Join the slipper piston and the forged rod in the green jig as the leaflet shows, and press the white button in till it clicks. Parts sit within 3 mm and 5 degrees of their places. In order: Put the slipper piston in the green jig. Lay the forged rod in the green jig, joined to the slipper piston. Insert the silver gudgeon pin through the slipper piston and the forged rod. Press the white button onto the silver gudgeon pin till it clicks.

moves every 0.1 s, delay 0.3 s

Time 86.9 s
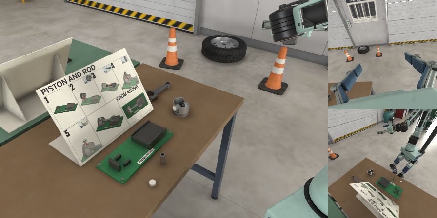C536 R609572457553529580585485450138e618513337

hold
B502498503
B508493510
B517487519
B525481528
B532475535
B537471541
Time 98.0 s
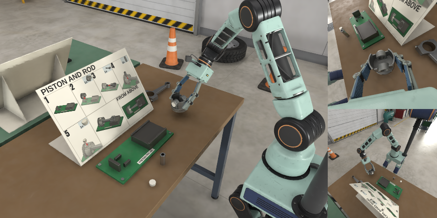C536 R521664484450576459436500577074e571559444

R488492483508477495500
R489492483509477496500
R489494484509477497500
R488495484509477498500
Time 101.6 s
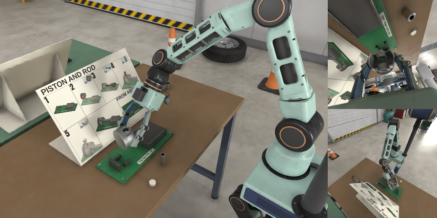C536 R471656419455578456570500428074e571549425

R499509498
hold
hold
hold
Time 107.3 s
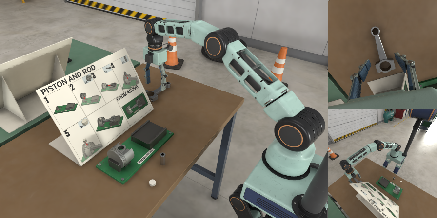C536 R495670526500600500575499434073e551589460

R500507499e499501500
hold
hold
hold
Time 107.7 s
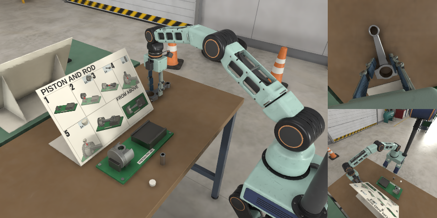C536 R495677527501600500575500434048e550590460

hold
R500500500500500500460
R500500500500500500460
R500500500500500500460
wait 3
R500500500500500500460
R500500500500500500468
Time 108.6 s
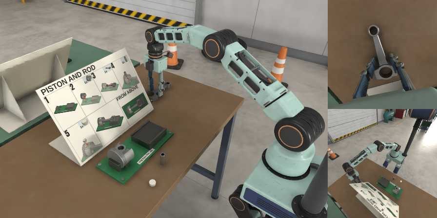C536 R495677527500600500575500434047e550590460

hold
hold
hold
hold
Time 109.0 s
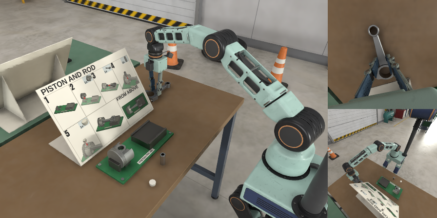C536 R495677527500600500575500434028e550590460

R500488500
R502475498500502500500
R506459492500505501500
R512451483500508501500
R520453475500512500500
R525460468499516500500
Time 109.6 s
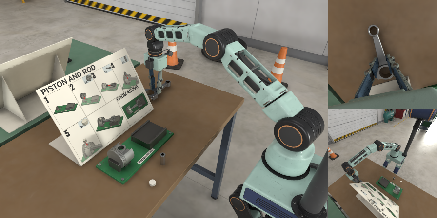C536 R495671526501600500574500432028e552585458

R528469463499519500500
R529474461499521500500
R530477459499522499500
R528479459499523499500
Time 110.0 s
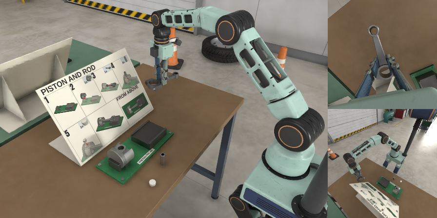C536 R503655516500600500561501421028e558570449

R523483461499524499500
R516487464498524500500
R509490468498525500500
R505492471499526500500
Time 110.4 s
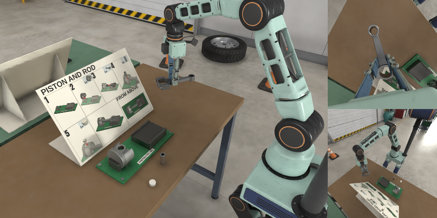C536 R517644496499600501527501404028e572550429

R501494473499525499500
R498495475499524500500
R494497476500525500500
R493498477500525500500
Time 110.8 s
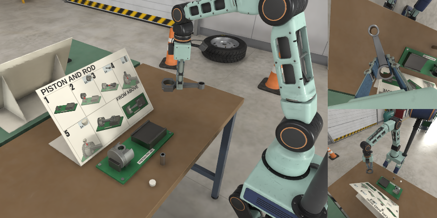C536 R520641483499600500489500401028e578546419

R491498479499525500500
R490499480499525500500
R488500481500525500500
R487501482500525501500
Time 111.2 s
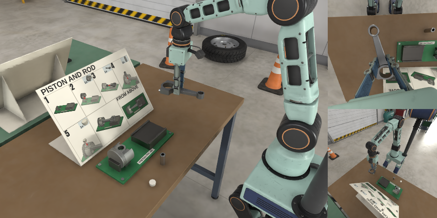C536 R518641472500600500452500412028e579544415

R486502483499525501500
R484502483499525501500
R483502483500524500500
R483503483500524500500
